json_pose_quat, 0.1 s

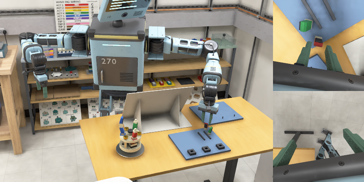R 304 -431 225, 0 -1 -100, -81 -58 1, 110. L 318 568 76, 0 1 -100, -43 -90 -1, 32. Base. Camera 1931 187 1074, -89 -3 -45, -4 100 2
{"right": {"position": [0.304, -0.431, 0.225], "rotation": [0.006, 0.890, -0.456, 0.003], "gripper": 0.110}, "left": {"position": [0.318, 0.568, 0.076], "rotation": [0.004, -0.976, 0.219, 0.001], "gripper": 0.032}, "base": [0.000, 0.000, 0.000]}

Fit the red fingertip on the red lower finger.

{"left": {"position": [0.318, 0.568, 0.051], "rotation": [0.005, -0.976, 0.219, -0.001]}}
